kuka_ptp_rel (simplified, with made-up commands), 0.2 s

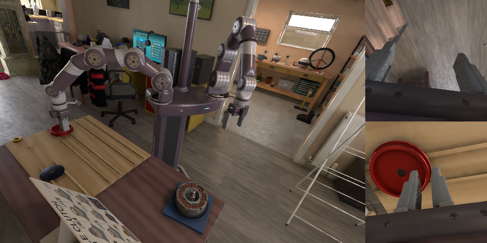R joints 110 58 24 56 0 43 -48, -111 -668 65, 0 0 -100, 88 47 0, 20. L joints -16 3 25 121 0 32 16, 332 108 239, 0 0 -100, 0 100 0, 94. Torso joints 788. Base. Camera 841 -518 665, -73 46 -51, 45 88 15

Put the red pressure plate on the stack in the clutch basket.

R: PTP_REL {A1 -0.04, A2 1.60, A3 -0.07, A4 -0.95, A5 0.00, A6 -0.57, A7 0.04}
L: PTP_REL {A1 -0.04, A2 0.00, A3 0.00, A4 -0.01, A5 -0.01, A6 0.01, A7 0.05}
